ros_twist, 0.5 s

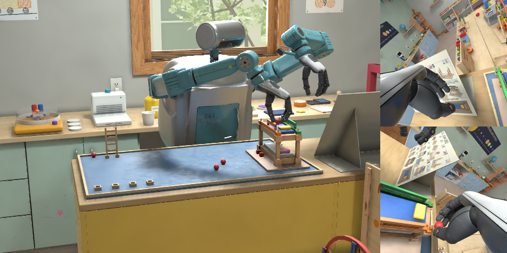R 663 -19 184, 0 0 -100, 66 75 -1, 11, tips 15 32 124, 24 59 125, 6 59 125. L 579 183 247, 2 -4 -100, -91 -42 0, 24, tips 15 -27 125, 24 -67 125, 6 -66 125. Base. Camera 2159 -974 591, -89 38 -24, 39 92 -1

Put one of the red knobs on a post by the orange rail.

right_twist: {linear: {x: 0.001, y: 0.005, z: -0.015}, angular: {x: 0.00, y: 0.00, z: 0.00}}
right_gripper: {position: 0.000}
right_thumb: {thumb_x: 0.000, thumb_y: 0.000, thumb_z: 0.000}
right_index: {index_x: 0.000, index_y: 0.000, index_z: 0.000}
right_middle: {middle_x: 0.000, middle_y: 0.000, middle_z: 0.000}
left_twist: {linear: {x: -0.001, y: 0.068, z: -0.016}, angular: {x: 0.07, y: 0.03, z: -0.34}}
left_gripper: {position: 0.025}
left_thumb: {thumb_x: 0.000, thumb_y: 0.000, thumb_z: 0.000}
left_index: {index_x: 0.000, index_y: 0.000, index_z: 0.000}
left_middle: {middle_x: 0.000, middle_y: 0.000, middle_z: 0.000}
cmd_vel: {linear: {x: 0.000, y: 0.000}, angular: {z: 0.000}}
